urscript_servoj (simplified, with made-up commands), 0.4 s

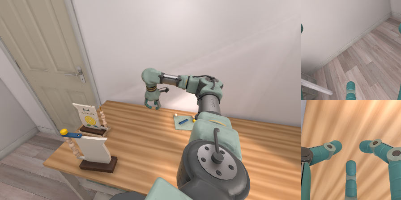R joints 91 84 -88 99 115 -117 -51, 393 -596 928, 3 -26 -97, -24 94 -26, 32, tips 0 -24 147, 21 12 147, -20 12 146. L joints 4 70 62 133 -137 106 -95, 379 487 1234, 97 4 -25, 6 -100 4, 142, tips 0 82 147, 71 -41 147, -71 -41 147. Torso joints 317. Base. Head -56 33. Camera 73 -74 1372, 47 -70 -54, -83 -56 0
right: servoj([1.5847, 1.4660, -1.5329, 1.7237, 2.0020, -2.0365, -0.8984])
right: rq_move(198)
right: set_thumb([0.000, -0.024, 0.147])
right: set_index([0.021, 0.012, 0.147])
right: set_middle([-0.020, 0.012, 0.146])
left: servoj([0.0655, 1.2283, 1.0887, 2.3271, -2.3993, 1.8531, -1.6572])
left: rq_move(0)
left: set_thumb([0.000, 0.082, 0.147])
left: set_index([0.071, -0.041, 0.147])
left: set_middle([-0.071, -0.041, 0.147])
set_torso([0.317])
set_base([0.000, 0.000, 0.0000])
set_head([-0.9778, 0.5747])

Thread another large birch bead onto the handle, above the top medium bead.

right: servoj([1.4701, 1.6112, -1.5800, 1.6107, 1.8308, -1.8153, -0.9093])
right: set_thumb([0.000, -0.025, 0.147])
right: set_index([0.021, 0.012, 0.146])
left: servoj([0.0653, 1.2287, 1.0871, 2.3269, -2.4001, 1.8521, -1.6562])
set_base([0.000, 0.000, -0.0001])
